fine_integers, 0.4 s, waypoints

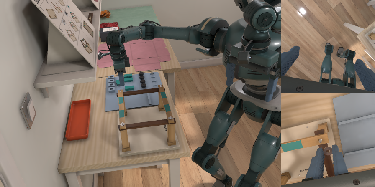R 469 -386 190, 0 0 -100, -58 -82 0, 17. L 450 214 398, 0 0 -100, 0 -100 0, 110. Base. Camera 1086 547 840, -51 -66 -55, -76 65 -8
46944,-38621,18972,-29904,9524,88,1733,44996,21392,39788,31410,2,18,11000,0,0,0

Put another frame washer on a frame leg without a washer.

48926,-38162,18866,-29902,9533,-50,1435,44960,21380,39805,31405,-1,13,11000,11,-10,-2
